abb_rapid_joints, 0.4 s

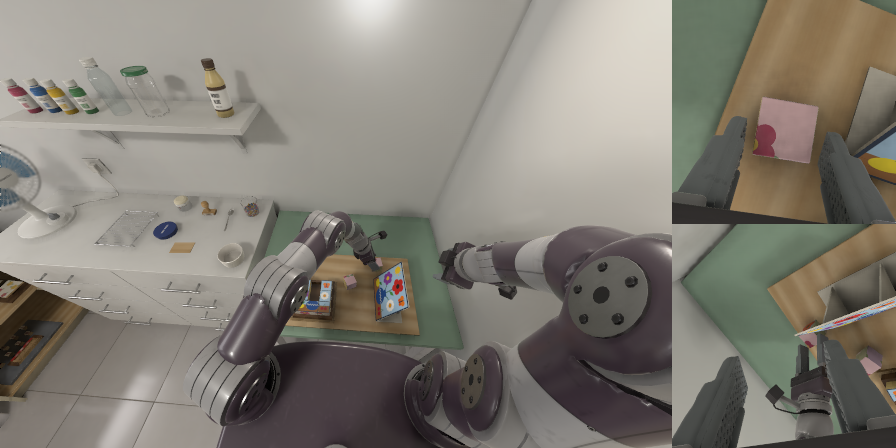R joints 21 -6 5 147 -125 -12 40, 354 -260 342, 49 0 -87, -81 39 -45, 58. L joints -24 68 17 61 -128 -28 -100, 529 -112 63, 9 -44 -89, -98 -20 0, 54. Torso joints 780. Base. Camera 20 5 873, 65 5 -75, 8 -100 0
T_ROB_R: MoveAbsJ [21.0,-6.2,4.9,146.7,-124.8,-12.3,39.6], vmax, fine, tool0;
T_ROB_R: g_MoveTo 57.8;
T_ROB_L: MoveAbsJ [-24.1,67.6,16.6,61.1,-128.4,-28.1,-99.5], vmax, fine, tool0;
T_ROB_L: g_MoveTo 54.1;
Set_torso [780.0];
Set_base [0.0,0.0,0.0];

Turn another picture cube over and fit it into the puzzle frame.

T_ROB_R: MoveAbsJ [21.0,-6.3,4.9,146.7,-124.7,-12.3,39.5], vmax, fine, tool0;
T_ROB_L: MoveAbsJ [-25.1,71.1,15.9,58.2,-128.1,-27.1,-98.6], vmax, fine, tool0;
